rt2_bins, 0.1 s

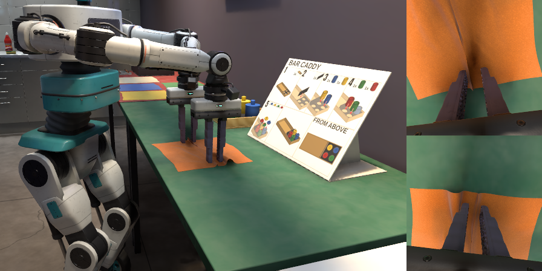R 580 -210 16, -1 0 -100, -84 -55 1, 19. L 456 -63 17, 0 1 -100, -83 -56 0, 24. Base. Camera 793 -1124 361, -25 92 -29, 96 26 1

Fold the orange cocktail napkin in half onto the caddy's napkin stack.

0 128 128 127 128 128 128 216 128 128 127 128 128 128 207 128 128 128
